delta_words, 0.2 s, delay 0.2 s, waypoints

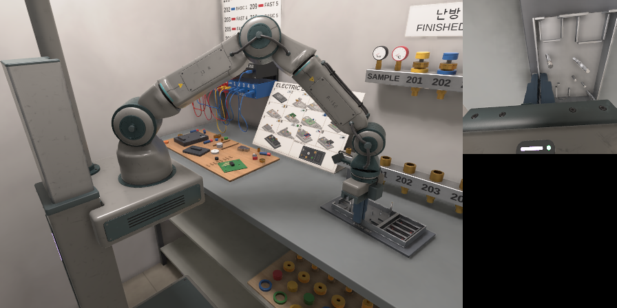R 322 482 647, 2 100 -1, 83 -1 56, 3. Base. Camera 511, -2 40 92, 100 5 0

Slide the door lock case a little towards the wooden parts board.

R left 17 up 2 away 4 tipleft 1 close 2 B500500500
